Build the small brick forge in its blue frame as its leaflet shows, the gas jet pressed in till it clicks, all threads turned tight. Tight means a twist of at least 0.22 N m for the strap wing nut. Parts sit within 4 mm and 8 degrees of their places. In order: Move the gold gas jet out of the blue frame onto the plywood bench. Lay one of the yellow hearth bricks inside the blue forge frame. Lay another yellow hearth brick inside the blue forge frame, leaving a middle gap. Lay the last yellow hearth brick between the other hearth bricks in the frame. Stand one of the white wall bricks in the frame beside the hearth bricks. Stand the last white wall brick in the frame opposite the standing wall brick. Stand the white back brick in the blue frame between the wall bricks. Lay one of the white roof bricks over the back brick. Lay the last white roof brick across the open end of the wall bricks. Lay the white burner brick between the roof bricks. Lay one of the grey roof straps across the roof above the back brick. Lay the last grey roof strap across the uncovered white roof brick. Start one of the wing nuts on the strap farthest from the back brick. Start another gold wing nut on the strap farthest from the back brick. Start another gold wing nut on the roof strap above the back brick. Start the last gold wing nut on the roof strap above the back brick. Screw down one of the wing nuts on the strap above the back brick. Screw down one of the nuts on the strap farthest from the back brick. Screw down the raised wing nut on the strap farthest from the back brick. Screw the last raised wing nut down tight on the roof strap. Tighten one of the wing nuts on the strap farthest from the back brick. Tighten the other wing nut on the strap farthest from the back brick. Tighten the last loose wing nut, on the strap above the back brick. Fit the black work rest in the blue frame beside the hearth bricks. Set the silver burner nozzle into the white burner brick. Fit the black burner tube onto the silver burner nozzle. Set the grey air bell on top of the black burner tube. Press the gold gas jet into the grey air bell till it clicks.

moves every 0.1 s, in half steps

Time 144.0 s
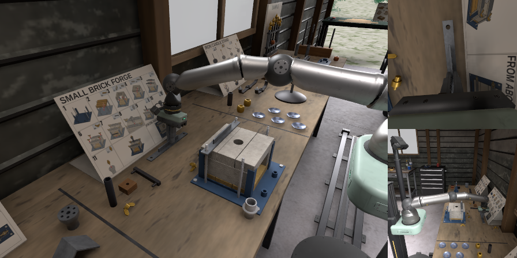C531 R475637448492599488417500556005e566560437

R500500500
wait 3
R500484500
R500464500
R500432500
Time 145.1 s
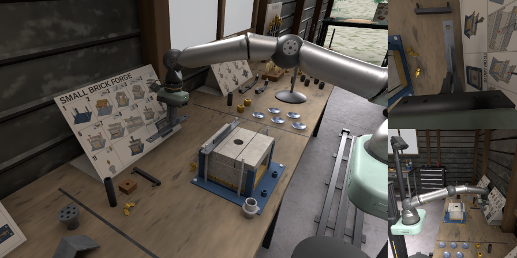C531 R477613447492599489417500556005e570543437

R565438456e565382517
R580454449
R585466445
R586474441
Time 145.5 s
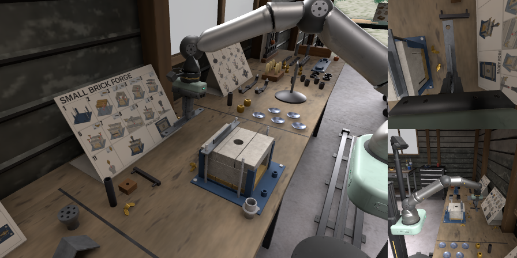C531 R491603438492599489417500556005e585518439

R588476442
R587478445
R586478444
R586476441499498498500
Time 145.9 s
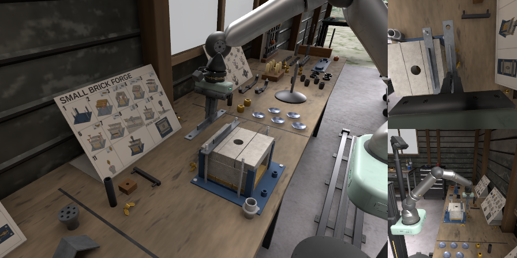C531 R513598423492599489417500556005e600501434

R586476441
R586478444
R586478444
R583480446
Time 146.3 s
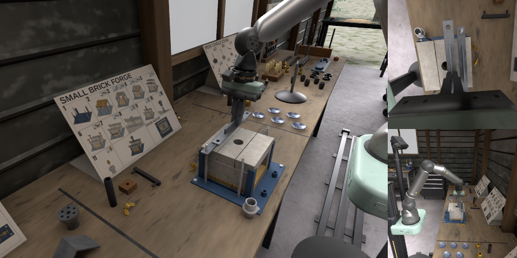C531 R533593410492599488417500556005e615489425

R577484449498498501500
R559494462
R537504476
R515520487
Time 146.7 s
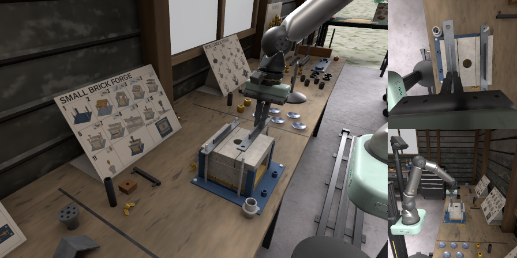C531 R546592402492599488416500555005e625483417

R505532496
R500528500
R500516500
R499506498
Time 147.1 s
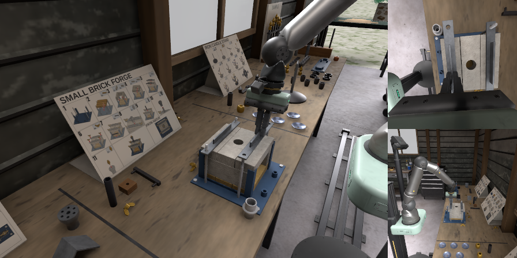C531 R547598401492599488416500555005e622485419

hold
hold
hold
hold
R500504500
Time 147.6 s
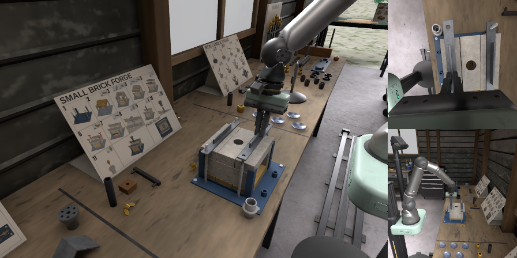C531 R546598401492599488416500555005e622485419

R500508500502500499500
R500510500
R500508500
hold
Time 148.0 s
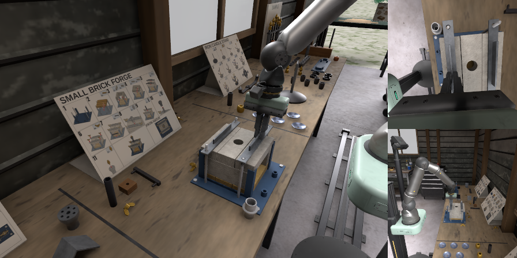C531 R547600401493599489416500555005e620485419

hold
R500498500
hold
R500500500
R500508500
R500516500
R500518500
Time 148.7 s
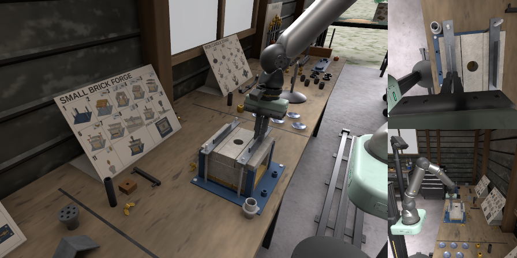C531 R546603401493599489416500555005e619486420

R500516500
R500512500
R501508502
hold
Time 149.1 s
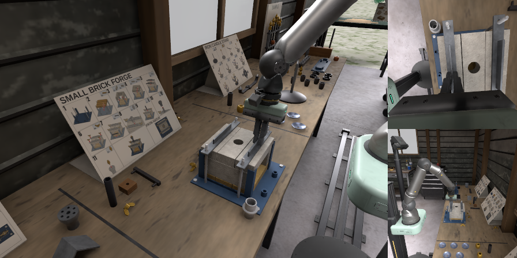C531 R546605401493599489416500555005e617487421

hold
R500502500500500500517
hold
hold
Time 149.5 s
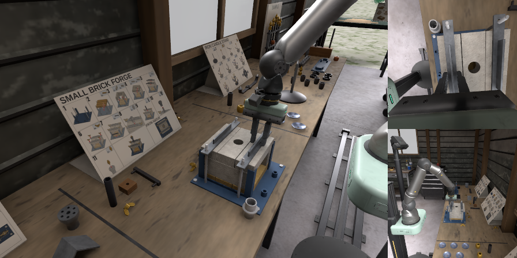C531 R546606401492599488416500555022e617487421

hold
R500498500
R501486504
R500472516497500503539
R500470545490502506500
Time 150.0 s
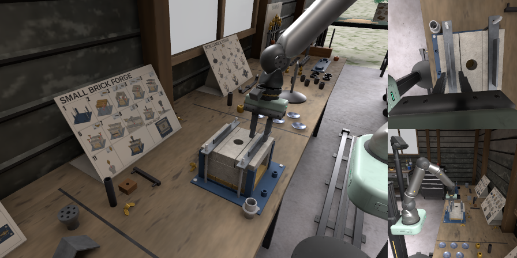C531 R547602404491599487416500555045e620486421

R498476576485502510500
R496486593481502514500
R497494598478502514500e533518577
R499498602478502514500e532526586
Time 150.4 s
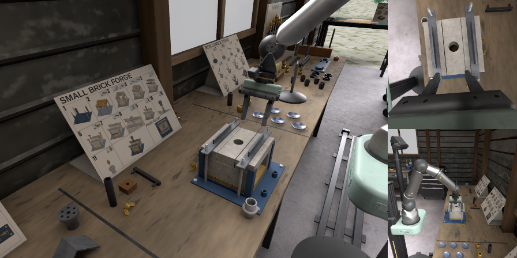C531 R546599425481594472417500556061e627487433

R499498602481502514500e532532586
R499506599481502514500e531540590
R497520598481502514500
R498544586482502513500
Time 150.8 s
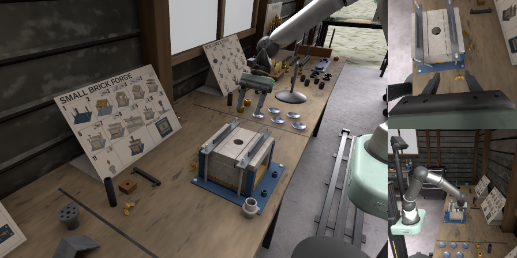C531 R546602447471586459418500558061e634496453

R498566568485502510500
R500586545491502505500
R500594524495502504500
R499580508
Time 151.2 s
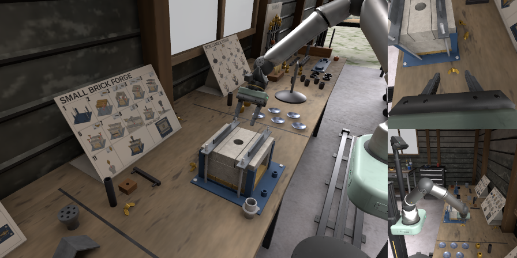C531 R546621455466582453419500559061e634512470

R500558503500500500500
R500536500
R500520500
R500508500
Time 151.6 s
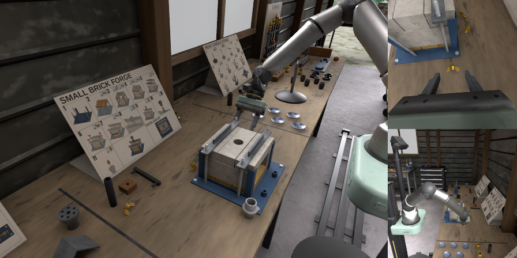C531 R546628455467582453419500558061e631518475

hold
hold
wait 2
R495514491
R487530482
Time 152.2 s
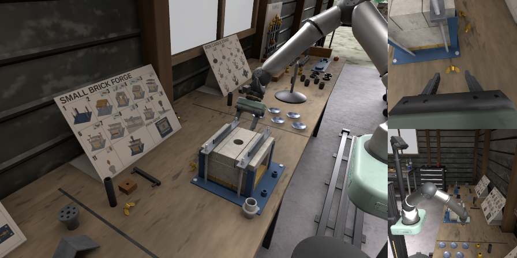C531 R545629455467582453419500558061e630519475

R483540478500502500500
R483540478
R489532481
R494518490
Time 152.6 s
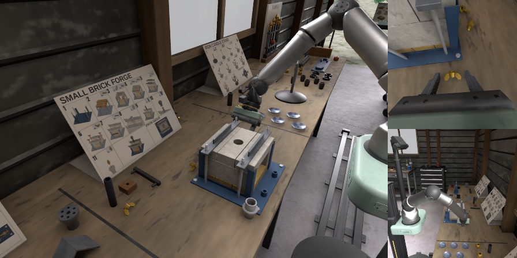C531 R541638450466582454419500559061e624524476

R497506497
hold
R500500500
R500500500500500500486
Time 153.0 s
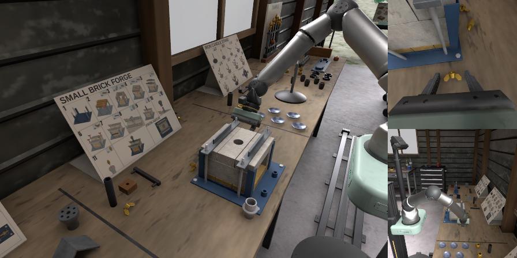C531 R541638450466582454419500559058e624525477

hold
hold
hold
R500500500500500500487
hold
